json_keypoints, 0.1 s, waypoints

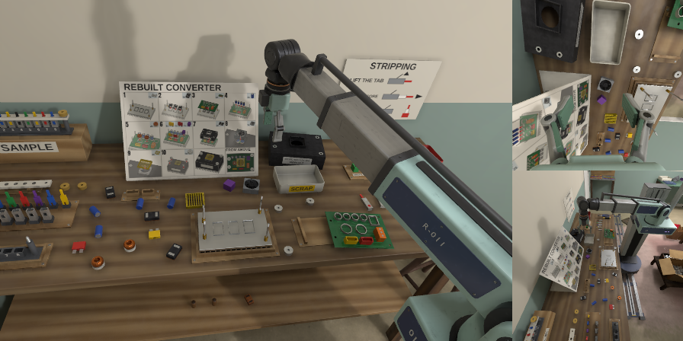R 315 -663 201, -1 0 -100, -13 99 0, 79. Base. Camera 543 154 753, -18 -74 -64, -98 16 9
{"arm": {"points": [315.5, -663.0, 320.8, 320.8, -712.4, 200.8, 308.4, -614.1, 200.7]}, "base": [0.0, 0.0, 0.000]}

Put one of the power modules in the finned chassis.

{"arm": {"points": [363.5, -656.0, 307.8, 368.2, -704.5, 187.8, 358.3, -607.4, 187.8]}}
